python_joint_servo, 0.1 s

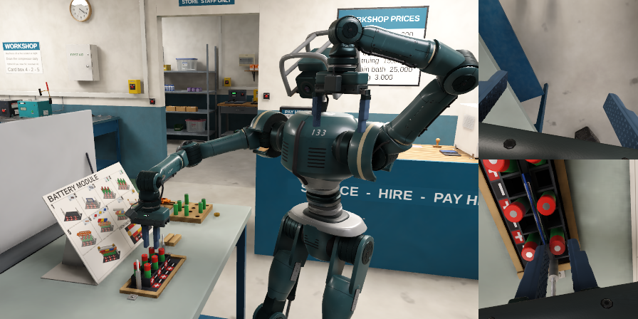R joints 74 34 -79 70 -104 88 0, 567 -237 82, 0 -2 -100, 56 -83 2, 23. L joints -8 138 44 99 -36 104 -141, 330 255 494, 0 0 -100, 0 100 0, 110. Torso joints 455. Base. Camera 1078 711 610, -67 -71 -23, -73 68 1
right.servo_j([1.287, 0.595, -1.371, 1.214, -1.822, 1.531, 0.006])
right.gripper.move(0.023)
left.servo_j([-0.142, 2.409, 0.760, 1.727, -0.636, 1.808, -2.463])
left.gripper.move(0.110)
torso.move(0.455)
base.move(0.000, 0.000, 0.000)

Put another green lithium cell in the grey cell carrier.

right.servo_j([1.316, 0.690, -1.348, 1.359, -1.788, 1.595, 0.049])
